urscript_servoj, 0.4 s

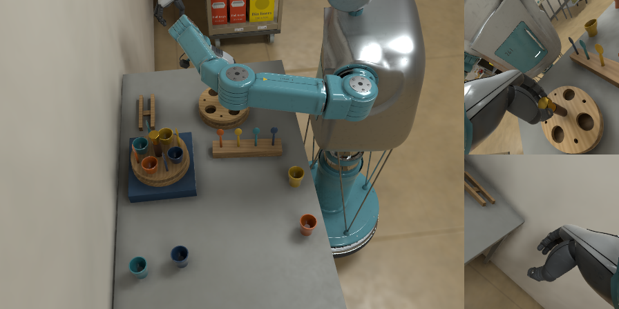R joints 87 38 -67 70 69 -65 10, 673 -255 137, -1 0 -100, 95 32 -1, 44, tips 15 17 125, 21 76 126, 5 76 125. L joints 103 8 -95 65 129 -103 -112, 449 34 139, 0 -1 -100, 99 14 0, 24, tips 16 -28 124, 21 -67 125, 4 -66 124. Torso joints 276. Base. Camera 273 1056 1170, 9 -58 -81, -99 -12 -2
servoj([1.5194, 0.6670, -1.1627, 1.2141, 1.2087, -1.1424, 0.1802]) # right
rq_move(137) # right
set_thumb([0.015, 0.017, 0.125]) # right
set_index([0.021, 0.076, 0.126]) # right
set_middle([0.005, 0.076, 0.125]) # right
servoj([1.7920, 0.1336, -1.6580, 1.1262, 2.2602, -1.7901, -1.9577]) # left
rq_move(191) # left
set_thumb([0.016, -0.028, 0.124]) # left
set_index([0.021, -0.067, 0.125]) # left
set_middle([0.004, -0.066, 0.124]) # left
set_torso([0.276])
set_base([0.000, 0.000, 0.0000])

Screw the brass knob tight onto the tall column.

servoj([1.5195, 0.6676, -1.1621, 1.2144, 1.2096, -1.1424, 0.1797]) # right
rq_move(136) # right
set_middle([0.005, 0.076, 0.126]) # right
servoj([1.7859, 0.0722, -1.6572, 1.0751, 2.2130, -1.8846, -2.0993]) # left
rq_move(230) # left
set_thumb([0.016, -0.041, 0.120]) # left
set_index([0.021, -0.058, 0.123]) # left
set_middle([0.004, -0.065, 0.123]) # left
